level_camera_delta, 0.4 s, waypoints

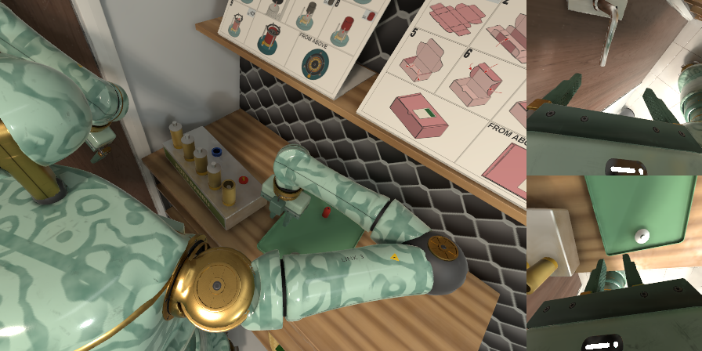R 91 620 379, -1 100 -1, 81 0 -59, 30. L -420 490 502, -63 74 24, 60 65 -47, 110. Base. Camera 772, 6 76 64, 100 -8 0

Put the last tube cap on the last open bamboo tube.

R561566448500499500500 B500500500
